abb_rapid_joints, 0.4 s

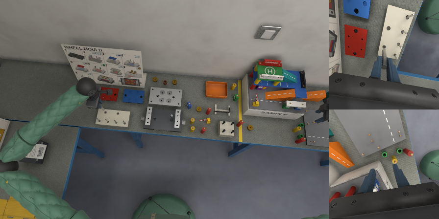R joints 93 85 -78 87 89 -105 -72, 643 -800 173, 0 0 -100, -96 28 0, 44. L joints 93 60 -81 110 -85 100 -46, 722 342 148, 0 0 -100, -99 10 0, 13. Torso joints 497. Base. Camera 280 -7 1248, 35 0 -94, 0 -100 0
T_ROB_R: MoveAbsJ [93.0,85.2,-78.0,87.3,89.3,-104.6,-71.9], vmax, fine, tool0;
T_ROB_R: g_MoveTo 43.7;
T_ROB_L: MoveAbsJ [93.3,60.4,-81.4,109.6,-84.9,99.9,-46.1], vmax, fine, tool0;
T_ROB_L: g_MoveTo 13.4;
Set_torso [496.9];
Set_base [0.0,0.0,0.0];

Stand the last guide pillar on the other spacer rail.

T_ROB_R: MoveAbsJ [93.1,85.1,-78.0,87.2,89.3,-104.7,-71.9], vmax, fine, tool0;
T_ROB_L: MoveAbsJ [97.6,56.2,-80.2,109.3,-80.8,103.5,-41.3], vmax, fine, tool0;
T_ROB_L: g_MoveTo 0.4;
Set_torso [495.5];
